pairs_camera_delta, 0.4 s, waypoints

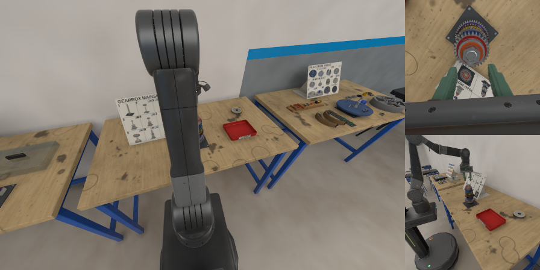R -53 -146 748, 0 71 70, -46 62 -63, 47. Camera 688, 0 -71 -70

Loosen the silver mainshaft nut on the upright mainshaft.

position x=+13 y=+34 z=+26 rotation rx=+0.1 ry=+12.1 rz=+11.4
